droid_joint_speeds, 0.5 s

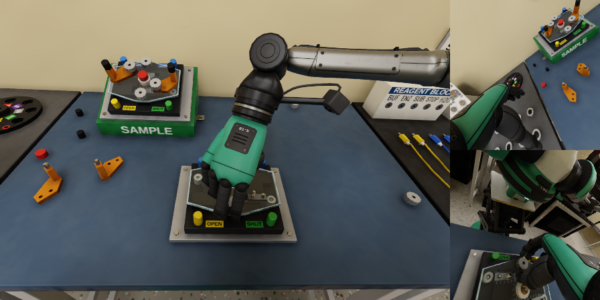R joints 119 53 -107 113 138 -79 -88, 367 -114 68, -2 2 -100, -76 65 3, 28, tips 15 25 124, 24 68 125, 6 69 125, -10 40 66, -21 39 60. L joints 56 84 -23 116 82 -76 20, 496 346 154, 0 0 -100, -99 17 0, 96, tips 15 12 123, 21 -106 124, 4 -106 125, -13 -107 122, -28 -104 102. Torso joints 180. Base. Head -16 32. Camera 176 -24 379, 69 -23 -69, -26 -96 6

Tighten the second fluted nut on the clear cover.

[0.00, 0.03, 0.00, 0.02, -0.01, 0.05, 0.07, 0.91, 0.002, 0.029, -0.009, -0.003, -0.017, -0.004, 0.000, -0.015, -0.005, 0.000, 0.000, 0.000, 0.000, 0.000, -0.002, 0.00, 0.00, 0.00, 0.00, 0.00, 0.00, 0.00, 0.00, 0.000, 0.000, 0.000, 0.000, 0.000, 0.000, 0.000, 0.000, 0.000, 0.000, 0.000, 0.000, 0.000, 0.000, 0.000, 0.000, 0.000, 0.000, 0.000, 0.00, 0.00]
